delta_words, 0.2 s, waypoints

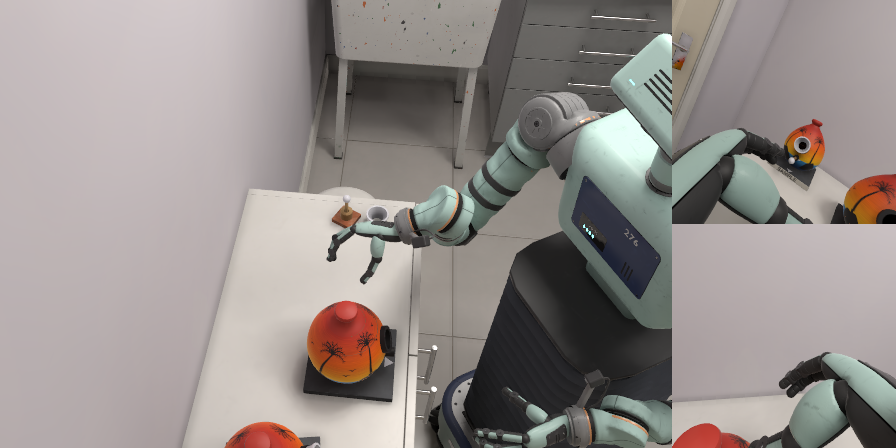R 21 966 672, -48 72 -50, -80 -13 58, 58, tips 13 4 105, 17 75 106, 3 74 106. L 259 1042 431, -79 26 56, 60 11 79, 81, tips 13 10 103, 18 -89 104, 3 -89 105. Base. Camera 1188, 0 78 62, 100 0 0

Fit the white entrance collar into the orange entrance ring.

R down 1 open 1t500500500i500501500m500500500 L right 0 tipaway 0 B500500442
